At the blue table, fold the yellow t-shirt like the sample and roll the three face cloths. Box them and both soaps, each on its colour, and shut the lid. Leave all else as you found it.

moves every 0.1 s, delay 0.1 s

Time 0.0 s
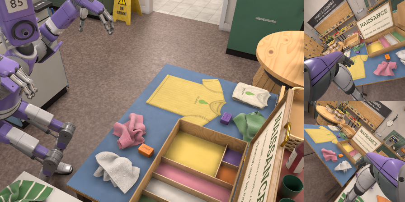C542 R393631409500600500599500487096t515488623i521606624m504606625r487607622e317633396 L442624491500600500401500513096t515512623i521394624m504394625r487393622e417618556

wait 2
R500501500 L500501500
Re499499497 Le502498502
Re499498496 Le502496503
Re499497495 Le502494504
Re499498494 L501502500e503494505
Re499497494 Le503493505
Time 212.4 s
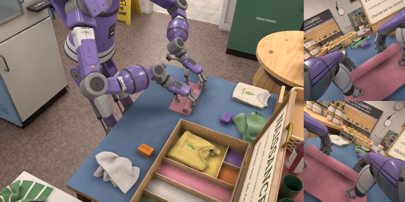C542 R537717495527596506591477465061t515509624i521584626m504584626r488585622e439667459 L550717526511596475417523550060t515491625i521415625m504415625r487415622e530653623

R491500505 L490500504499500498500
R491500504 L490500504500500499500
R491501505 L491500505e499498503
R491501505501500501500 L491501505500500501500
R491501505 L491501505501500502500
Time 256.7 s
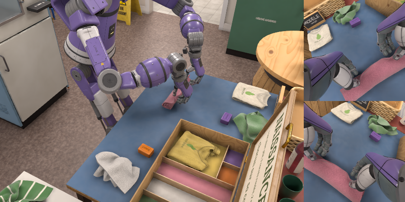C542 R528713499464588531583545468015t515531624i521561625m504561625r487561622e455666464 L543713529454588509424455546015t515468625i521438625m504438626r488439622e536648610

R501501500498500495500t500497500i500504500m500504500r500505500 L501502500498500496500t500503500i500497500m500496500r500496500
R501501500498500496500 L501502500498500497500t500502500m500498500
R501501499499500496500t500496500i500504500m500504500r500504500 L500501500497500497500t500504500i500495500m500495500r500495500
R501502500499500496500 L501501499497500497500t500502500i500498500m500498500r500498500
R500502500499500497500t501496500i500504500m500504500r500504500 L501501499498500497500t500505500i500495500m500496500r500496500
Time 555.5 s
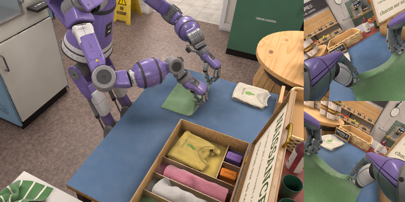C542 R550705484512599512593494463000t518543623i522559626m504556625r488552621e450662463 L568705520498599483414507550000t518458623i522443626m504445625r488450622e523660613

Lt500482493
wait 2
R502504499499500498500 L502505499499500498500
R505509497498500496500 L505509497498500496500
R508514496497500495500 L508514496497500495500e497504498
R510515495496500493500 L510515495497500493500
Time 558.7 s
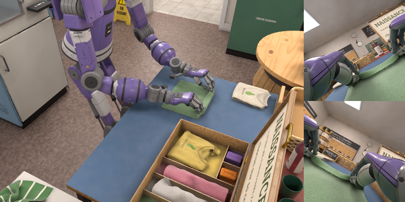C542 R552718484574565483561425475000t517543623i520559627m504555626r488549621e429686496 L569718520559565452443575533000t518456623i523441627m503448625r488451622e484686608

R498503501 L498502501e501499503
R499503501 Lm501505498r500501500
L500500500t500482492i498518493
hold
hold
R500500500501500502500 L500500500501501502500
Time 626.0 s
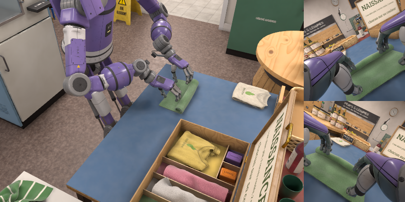C542 R519716503531595505590472465053t515514625i521581626m504583625r487582622e421670464 L534716533515595473418528550051t515485624i521419626m504418625r487419622e505668634

R491503503500500502500t500504500i500497500m500498500r500495500 L493503505501500502500t500495500i500503500m500502500r500505500
R494503502501500503500t500515497i500490498m500494499 L495504503502500503500t501484497i500510499m500506499r500503500
R496505502502500505500t499502500i500495500m500495500r500496500 L497505502503500504500t500498500i500505500m500505500r500505500
R498504501502500505500m500495500r500497500 L499504501503500504500m500504501
R499505501502500505500t500503500i500498500m500499500r500495500 L499504501503500505500t500501500i500501500m500500501r500504500
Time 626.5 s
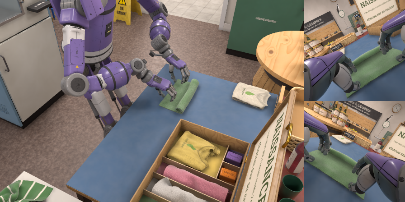C542 R515718504525597507591479465036t515523624i521573625m504575625r487575622e420670464 L531718535510596476416522550035t515476624i521428625m504425625r487426622e505667635

R500505500502500505500t502518496i500490498m500496499 L499505500503500505500t500501500i500501500m500501500
R500505500502500505500t500499500i500499500m500497500 L500506500502500504500t500496500i500503500m500502500
R500506500502500504500 L500506500502500503500t501485497i500509498m500506498
R500507500 L500506500501500502500t500501500i500501500m500501500
R500506500 L500505500501500502500t500506501i500497500m500501500
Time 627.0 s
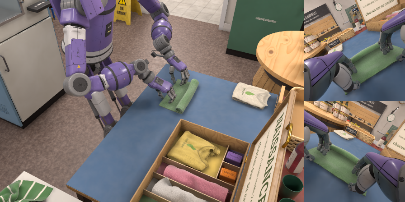C542 R515720505518598510592486464031t515525624i521570625m504572625r487571622e422670464 L530720535504598479415514551021t516468622i521434624m504429624r488428622e506667634

R500504500500500501500 L500505500i500495501
R500503500 Lt499507502
Rt501502500i500498500r500496500 Lt499508502
Rt501507499i500495499m500498500r500495500
Rt501513497i500493498m500496499 Lt499509501
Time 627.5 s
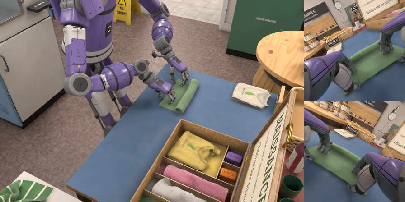C542 R515721505517598510592487464032t515524624i521570625m504571625r487569622e422670464 L531721535503598480415513551028t515472624i521429625m504429625r488428622e506667633

Rt501511498i500494499r500497500 Lt499510501
Rt500505500i500497500r500497500 Lt499511501
Rt500499501m500498500r500497500 Lt499511501
Rt500497501i500501500r500497500 Lt499511502
Rt500496501i500501501m500498501r500497500 Lt499511502
hold
Rt500497501r500498500
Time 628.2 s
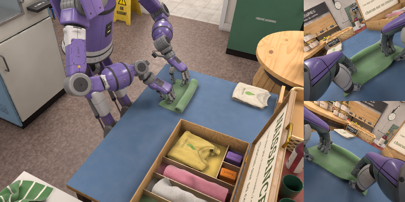C542 R515721504518598509592487464019t516532623i521564625m504567625r487563622e422670464 L531721535503598480415513551032t515476624i521429625m504429625r488428622e506667633

Rr500498500 Lt499511501i500499500m500499500
Rr500498500 L499503502501500501500
L498500502502500502500t499512501i500498500m500499500r500499500
L498499501502500502500t499512500i500499500
L498499501i500499500m500499500r500498500
L498501501t499504500
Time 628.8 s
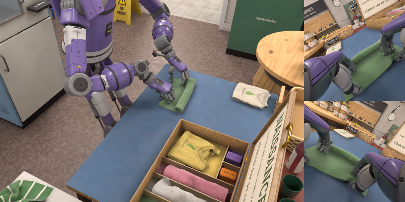C542 R515721504518598509592487464019t516531624i521564625m504566625r487561622e422670464 L530720535500598482415510551044t515487625i521428625m504428625r487427622e507667633

L497502502t500494500i500502500m500501500r500503500
Rr500499500 L497504502499500499500t502477496i499510498m500505499r500506500
L497505502499500498500t504462489i499518495m500510497
L499505501499500498500t500499500i500496501m500498501r500498500
Lt498514504r500495500
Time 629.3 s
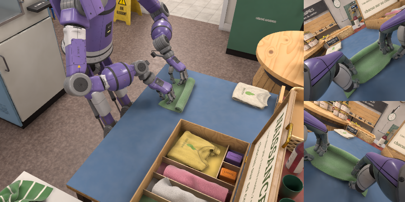C542 R515721504518598509592487464019t516531624i521564625m504566625r487561622e422670464 L529721536502598481415512551008t517460619i520440622m504434623r487432622e506667634

Lt498518505m500493502r500494500
Lt499513502m500495501
Lt499513502m500499500r500499500
Lt499513502r500501500
R500500500 L500500500t499513502
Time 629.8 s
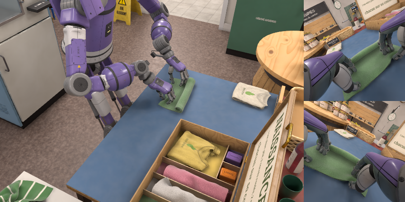C542 R515721504518598509592487464020t516531624i521564625m504566625r487561622e422670464 L529721536503598480415513551033t516475624i521427626m504427625r487426622e506667634

Lt499513501
hold
hold
hold
L499498501t498505500
L499495501t498504500
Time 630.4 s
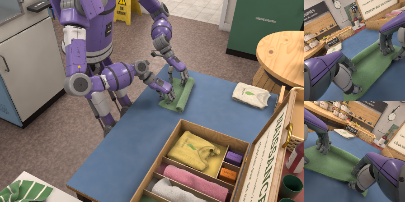C542 R515721504517598510592487464020t516530624i521564625m504566625r487561622e422670464 L529720536502598480415512551041t515483625i521427626m504427625r488427622e506667634

L499494501500499500500t499502500
L497496502500498500500t500497500
L491498507500496500500t501494500
L487500511500495500500t501496500i500502500m500501500r500502500
L488502510500496501500t500496500i500500499m501500500r500500499
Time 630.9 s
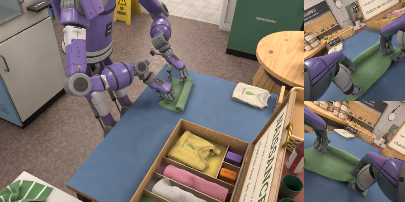C542 R515721504517598510592487464020t516530624i521564625m504566625r488561622e422670464 L527718537503598481414512549041t514483625i521427626m504427625r488427622e505667635

L491505506m501500500r500499500
L495507503501499501500i500499500m500500499r500499500
L498508501m499500500
L499507500501500501500
L499506500
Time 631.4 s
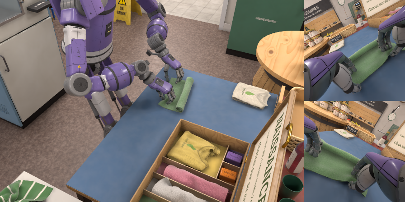C542 R515721504517598510592487464020t516530624i521564625m504566625r488561622e422670464 L523721540502598481411511545037t515480625i521427625m504427625r487427622e502669636

Lt501500500
hold
Lt501500500
hold
Rt500499500 Lt501499500i500502500m500502500r500502500
Rt499498500i500501500m500501500r500502500 L501504500t501495499i500503499r500506500
R502501499t500497500i500503500r500505500 L502504500t502487498i500507499m500504499r500506500
